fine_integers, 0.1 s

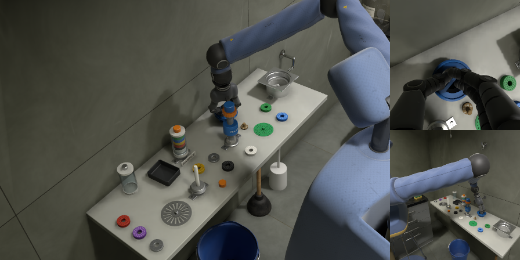R 872 -142 44, 25 -20 -95, -29 -95 13, 0, tips 0 -19 176, 15 -6 166, -15 9 178. Camera -413 713 1350, 65 -35 -67, -55 -83 -10
87190,-14223,4352,29151,-4045,4219,0,0,-1900,17603,1517,-554,16589,-1517,931,17762

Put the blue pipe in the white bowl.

87166,-14247,4160,29156,-4045,4208,50,0,-1690,17769,1517,-521,16639,-1517,883,17644
